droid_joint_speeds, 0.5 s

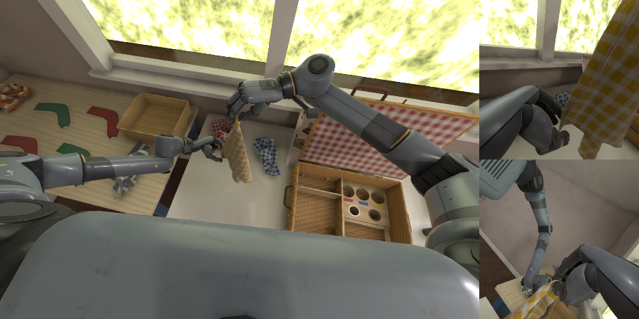R joints 42 46 -50 96 -51 58 102, 437 48 1214, -14 55 -82, -20 80 57, 0, tips 16 43 121, 24 57 124, 6 55 123, -14 43 57. L joints 29 63 -80 93 -2 16 107, 454 115 948, -27 -67 -69, -93 37 1, 20, tips 17 -29 123, 25 -66 124, 6 -65 124, -13 -40 66. Torso joints 865. Base. Head 6 63. Camera 113 6 1600, 45 5 -89, 10 -99 0

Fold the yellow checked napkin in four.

[0.00, 0.00, 0.00, 0.00, 0.00, 0.00, 0.00, 1.00, 0.000, 0.000, 0.000, 0.000, 0.000, 0.000, 0.000, 0.000, 0.000, 0.000, 0.000, 0.000, 0.00, 0.00, 0.00, 0.00, 0.00, 0.00, 0.00, 0.89, 0.001, -0.012, 0.000, -0.001, 0.016, 0.001, 0.000, 0.016, 0.000, 0.000, 0.000, 0.000, 0.000, 0.000, 0.000, 0.000, 0.00, 0.00]
